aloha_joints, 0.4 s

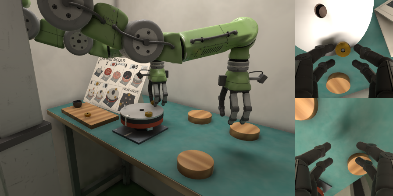R joints 38 -33 85 47 138 122 -114, 372 -429 140, 0 0 -100, -84 -55 0, 49, tips 18 -33 147, 18 33 146, -18 33 147, -18 -32 147. L joints -37 7 52 35 38 -115 -58, 473 -99 109, 0 0 -100, 68 74 0, 37, tips 19 26 146, 18 -26 147, -18 -26 147, -18 26 146. Torso joints 794. Base. Camera -304 -528 406, 81 50 -30, 52 -85 -2
[-0.647, 0.119, 0.909, 0.608, 0.661, -2.000, -1.007, 0.29, 0.019, 0.026, 0.146, 0.018, -0.026, 0.147, -0.018, -0.026, 0.147, -0.018, 0.026, 0.146, 0.670, -0.575, 1.481, 0.812, 2.410, 2.126, -1.983, 0.39, 0.018, -0.033, 0.147, 0.018, 0.033, 0.146, -0.018, 0.033, 0.147, -0.018, -0.032, 0.147, 0.794, 0.000, 0.000, 0.000]

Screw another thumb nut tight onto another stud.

[-0.619, 0.060, 1.043, 0.494, 0.632, -1.948, -0.095, 0.29, 0.019, 0.027, 0.146, 0.018, -0.027, 0.147, -0.018, -0.026, 0.147, -0.018, 0.026, 0.146, 0.670, -0.575, 1.481, 0.812, 2.410, 2.126, -1.983, 0.39, 0.018, -0.033, 0.147, 0.018, 0.033, 0.146, -0.018, 0.033, 0.147, -0.018, -0.033, 0.147, 0.794, 0.000, 0.000, 0.000]
